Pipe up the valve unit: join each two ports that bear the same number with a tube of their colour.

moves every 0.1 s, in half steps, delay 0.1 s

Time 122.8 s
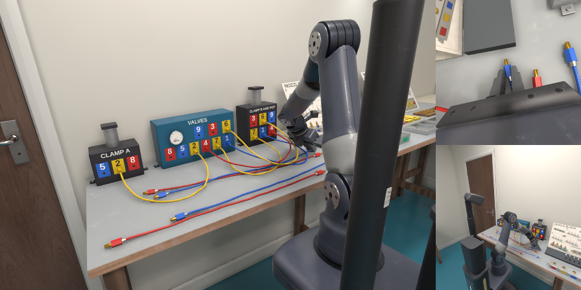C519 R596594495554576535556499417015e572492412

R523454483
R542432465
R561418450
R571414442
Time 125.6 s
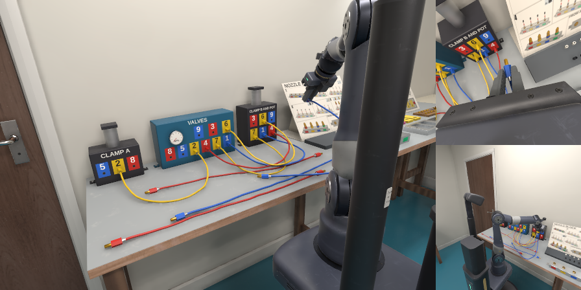C519 R587543501480576562595499531015e577486382

R427586566500478500500
R433582569500484500500
R439576571500490500500
R452560561
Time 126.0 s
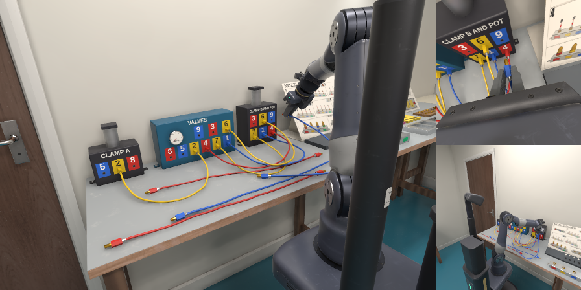C519 R572561516471576558589499545015e579488400

R467542548
R484522525
hold
hold
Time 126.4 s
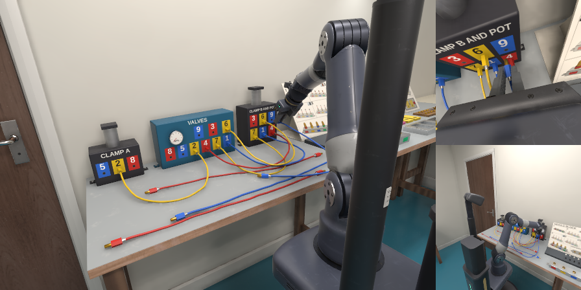C519 R566568525471576558589499546015e578492412

hold
hold
hold
R501500497
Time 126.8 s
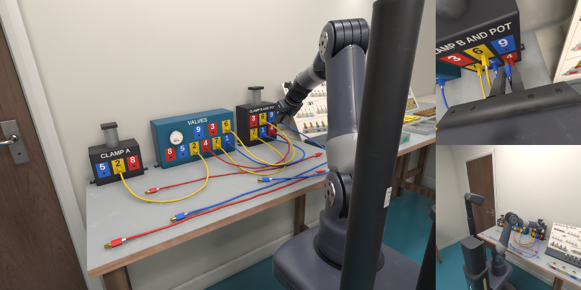C519 R566568524471576558589499546015e578492412

hold
hold
hold
R499500498
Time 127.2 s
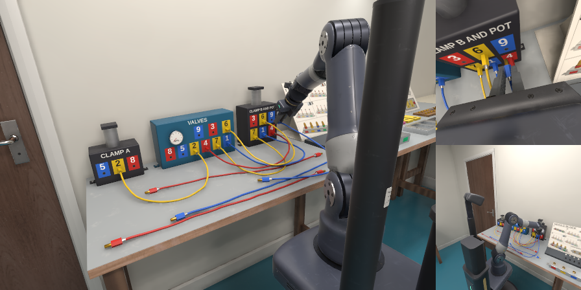C519 R566568524471576558589499546015e578492412

R499500503
R501498513
R501498518498498501500
R499498519
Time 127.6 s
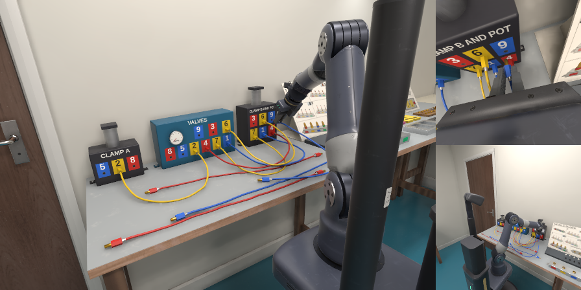C519 R566568527470577557589500547015e578493415

R497498515
R495498512
R494498510
R494498510
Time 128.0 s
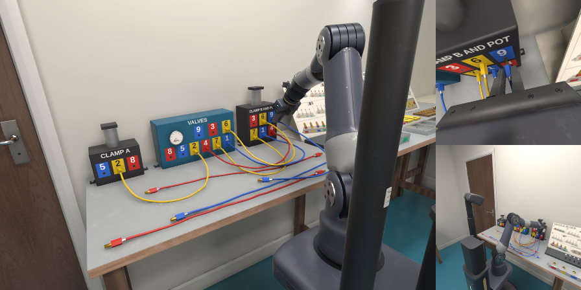C519 R565568530470577557588500547015e578494417

R493500513
R491500517
R488500520
R485502527
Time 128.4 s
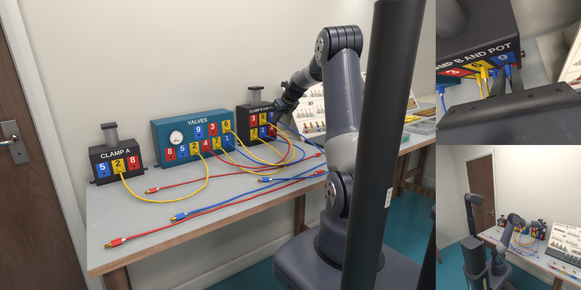C519 R564568532470577556588500547015e578495419

R484502529
R480502534
R480502534
R484500529
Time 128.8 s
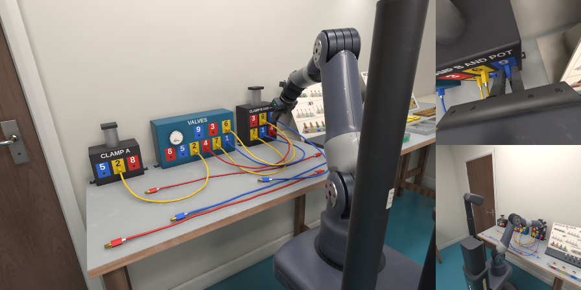C519 R563568533471579554588500547015e577496421

R487500521
R492500514508500502500
R497500504
R500500496
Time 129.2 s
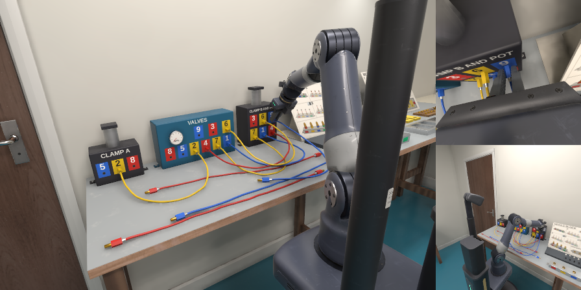C519 R563568533471578555589500546015e577496421

R502500492
hold
hold
R500500496498498501517
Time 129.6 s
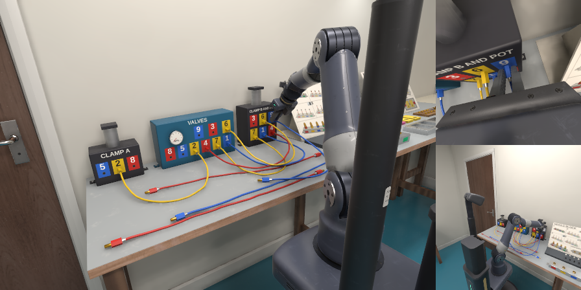C519 R563568533471577557589499546015e577495420

hold
R499498498500500500500
R499494498
R504480486
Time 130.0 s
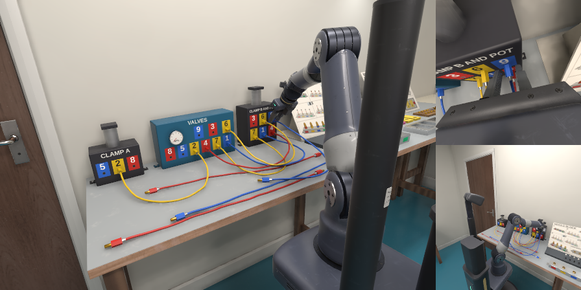C519 R563568533470577557589500547032e577495420

R509464470500498500500
R501456440500492500500
R490460412500486500500
R480468394500478500500
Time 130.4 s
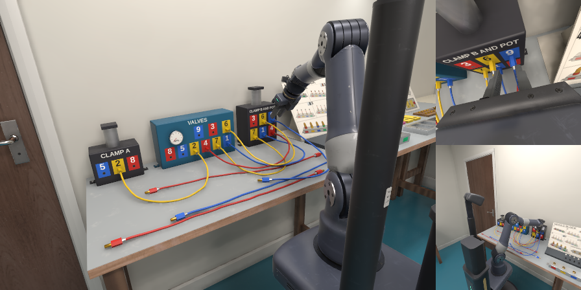C519 R563561523468577555587500550032e578492412

R472480388500472500500
R466486386498468501500
R465490384498466501500
R464496385498462501500
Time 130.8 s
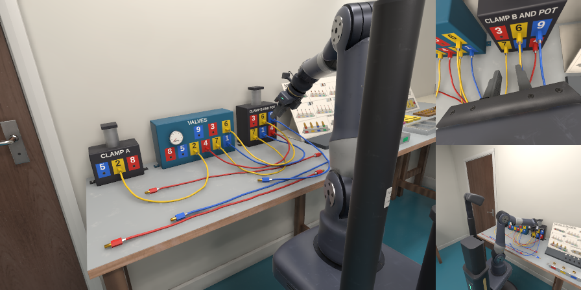C519 R557557499457577548574500567032e577487393

R461498384498460501500
R462502386500460500500
R461508384500460500500
R461514384498460501500
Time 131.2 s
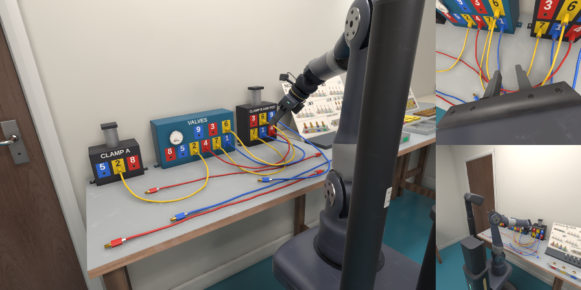C519 R548557474445576534552499586032e576486376

R462520386498462501500
R462532391498464501500
R464542394497466499500
R471558406497472499500
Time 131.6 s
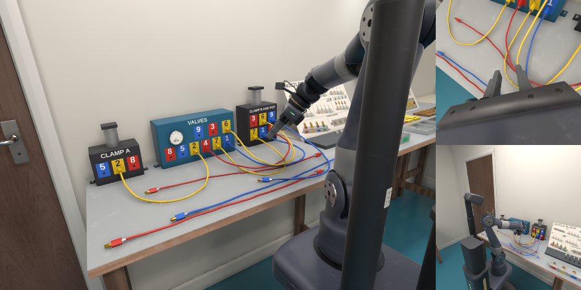C519 R540562450438576517526500596032e576487362

R475568422500478500500
R483564450500486500500
R494550473498492501500
R499530489
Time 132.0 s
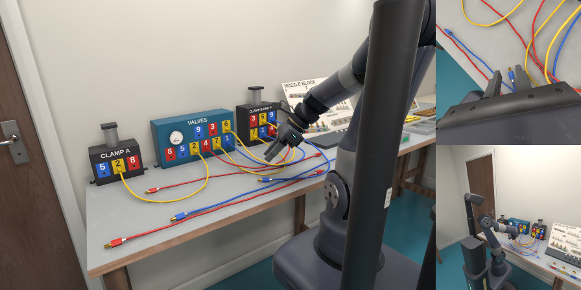C519 R535577435436576508512500599032e578488359

hold
hold
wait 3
R499500503
hold
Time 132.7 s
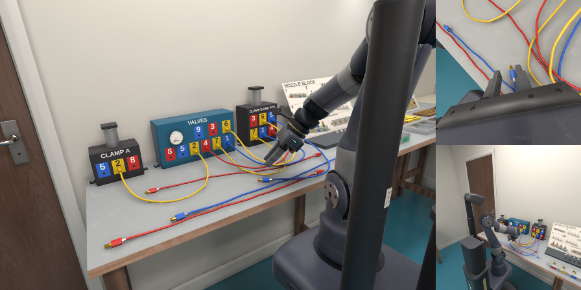C519 R535578434436576507512501599032e578488359

hold
hold
R501512502
R501526502502500499500
R500540500501502497500
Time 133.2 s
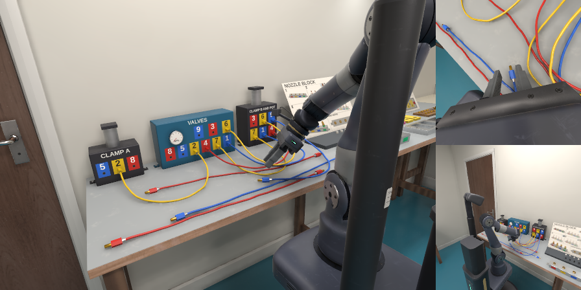C519 R535580435436576507512500599032e578488361

R502546499
R502544499
R500540500
R500532500
